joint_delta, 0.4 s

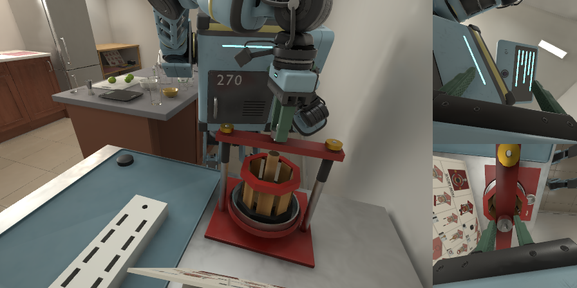R joints 132 -1 -123 63 132 -79 144, 526 -2 1153, 0 0 -100, -100 7 0, 35. L joints -2 12 -10 140 -32 62 -137, 193 113 1234, -18 -58 79, 57 59 56, 110. Torso joints 502. Base. Camera 897 -156 1337, -86 7 -50, 6 100 3

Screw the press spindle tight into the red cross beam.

R459522580500418461035500 B500500500
